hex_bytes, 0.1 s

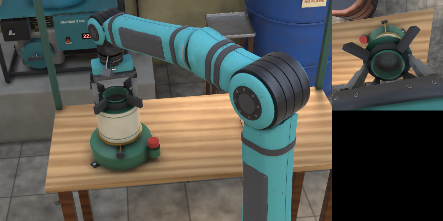R -176 873 1193, 0 100 0, -98 0 -19, 98. Camera 1799, -2 62 79, 100 4 0

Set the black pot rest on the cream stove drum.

8037FE80C80080080000E
